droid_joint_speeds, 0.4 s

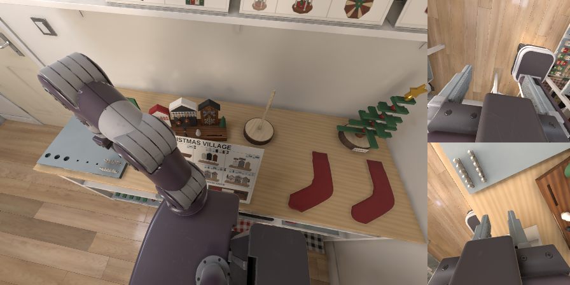R joints 25 22 30 95 2 31 -13, 420 -356 191, 5 -1 -100, -23 -97 0, 34. L joints 48 16 28 103 0 33 -48, 301 454 208, 0 0 -100, 0 -100 0, 94. Torso joints 756. Base. Head -80 59. Camera -46 -66 836, 9 -51 -86, -98 -17 0

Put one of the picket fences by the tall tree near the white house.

[-0.35, 0.72, -0.08, -0.62, -0.07, 0.04, 0.09, 0.64, 0.00, 0.00, 0.00, 0.00, 0.00, 0.00, 0.00, 0.00, 0.000, 0.000, 0.000, 0.000, 0.00, 0.00]
